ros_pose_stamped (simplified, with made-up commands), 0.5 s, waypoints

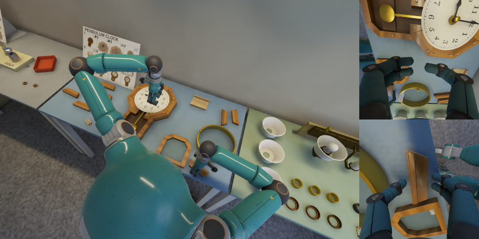R 313 -33 27, -1 0 -100, -99 -13 1, 52, tips 0 -35 146, 12 34 147, -12 34 146. L 353 355 203, 1 0 -100, 91 41 1, 20, tips 0 19 129, 12 -18 131, -12 -18 131. Base. Camera -12 -136 907, 43 37 -82, 72 -69 7
right_pose: {position: {x: 0.3126, y: -0.0329, z: 0.0268}, orientation: {x: 0.753, y: -0.658, z: -0.004, w: 0.001}}
right_gripper: {position: 0.0518}
right_thumb: {thumb_x: 0.0000, thumb_y: -0.0353, thumb_z: 0.1459}
right_index: {index_x: 0.0115, index_y: 0.0336, index_z: 0.1468}
right_middle: {middle_x: -0.0115, middle_y: 0.0337, middle_z: 0.1464}
left_pose: {position: {x: 0.3532, y: 0.3545, z: 0.2035}, orientation: {x: 0.543, y: 0.839, z: 0.002, w: 0.004}}
left_gripper: {position: 0.0201}
left_thumb: {thumb_x: 0.0000, thumb_y: 0.0190, thumb_z: 0.1292}
left_index: {index_x: 0.0115, index_y: -0.0181, index_z: 0.1307}
left_middle: {middle_x: -0.0115, middle_y: -0.0184, middle_z: 0.1306}
base: {forward: 0.0000, left: 0.0000, turn_left: 0.000}

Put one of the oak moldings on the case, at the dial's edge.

right_pose: {position: {x: 0.3130, y: -0.0328, z: 0.0214}, orientation: {x: 0.753, y: -0.658, z: -0.003, w: 0.001}}
right_gripper: {position: 0.0206}
right_thumb: {thumb_x: 0.0000, thumb_y: -0.0238, thumb_z: 0.1460}
right_index: {index_x: 0.0115, index_y: 0.0228, index_z: 0.1469}
right_middle: {middle_x: -0.0115, middle_y: 0.0231, middle_z: 0.1470}
left_gripper: {position: 0.0203}
left_thumb: {thumb_x: 0.0000, thumb_y: 0.0190, thumb_z: 0.1300}
left_index: {index_x: 0.0115, index_y: -0.0179, index_z: 0.1307}
left_middle: {middle_x: -0.0115, middle_y: -0.0191, middle_z: 0.1309}
base: {forward: 0.0000, left: 0.0001, turn_left: 0.000}
